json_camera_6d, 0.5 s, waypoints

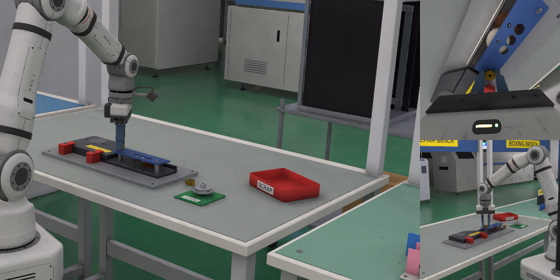R -251 12 1958, -6 97 25, 1 25 -97, 23. Camera 592, 5 -97 -25
{"arm": {"position": [-0.251, 0.012, 1.958], "rotation": [0.998, 0.057, 0.022, 0.008, 0.247, -0.969], "gripper": 0.023}}

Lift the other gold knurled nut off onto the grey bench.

{"arm": {"position": [-0.252, 0.009, 1.958], "rotation": [0.730, -0.125, 0.672, 0.681, 0.215, -0.700], "gripper": 0.012}}
